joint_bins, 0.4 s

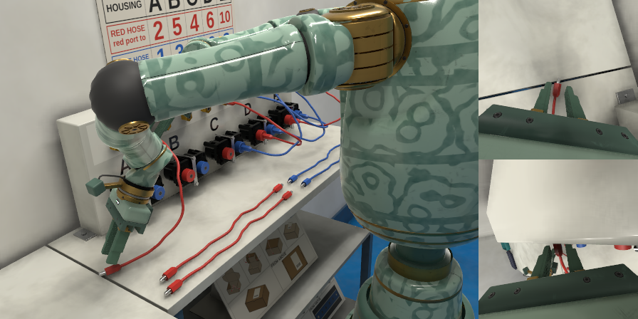R joints 88 -4 -93 57 -97 48 -131, 569 186 209, 21 66 -72, 0 -74 -67, 27. L joints 92 54 -124 100 -153 83 -74, 471 416 47, 21 45 -87, 91 -41 0, 27. Torso joints 357. Base. Camera -206 843 554, 57 -72 -40, -80 -60 -6

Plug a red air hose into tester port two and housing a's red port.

128 128 128 128 128 128 128 64 113 120 130 115 125 118 138 63 128 128 128 128
